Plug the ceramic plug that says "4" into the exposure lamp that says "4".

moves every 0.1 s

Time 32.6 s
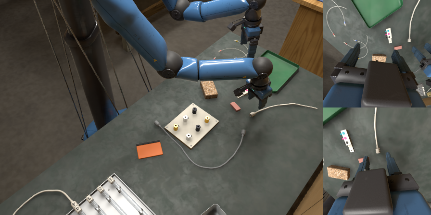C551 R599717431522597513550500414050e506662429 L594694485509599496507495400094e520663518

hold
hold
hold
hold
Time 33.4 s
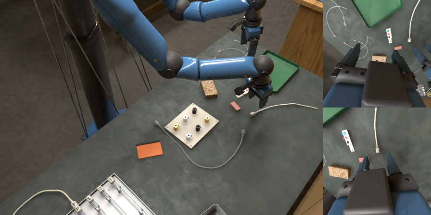C551 R599716430522597513550501414050e507662429 L594694485509599496507495400094e520663518

hold
hold
hold
hold
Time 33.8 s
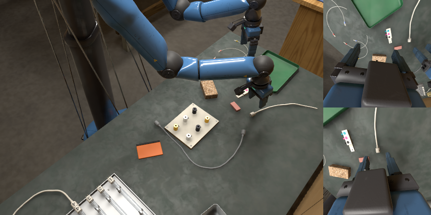C551 R599716430522597513550501414050e507662429 L594694485509599496507495400094e520663518

done
